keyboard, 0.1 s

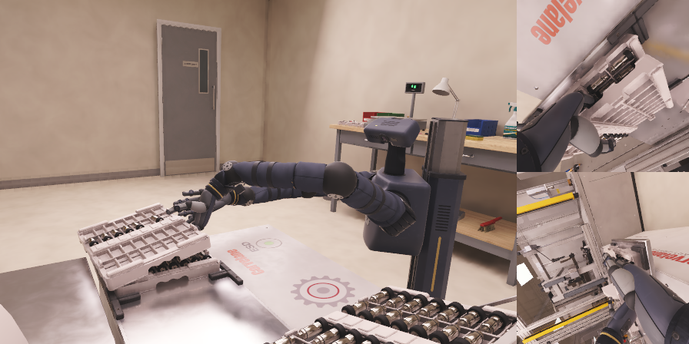R -184 297 1113, -29 -62 -73, -80 58 -18, 28, tips 56 104 74, 26 141 100, 4 153 102, -18 145 97, -40 123 85. L -222 350 924, -87 10 -48, -8 -100 -5, 49, tips 15 -14 124, 21 -79 125, 4 -77 125, -12 -80 122, -28 -84 109. Camera 1158, 1 21 98, 100 -4 0

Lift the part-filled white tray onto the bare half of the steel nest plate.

R> x1 L> a1 f1 x8 index 0 1 0 middle 0 1 -1 ring 1 1 0
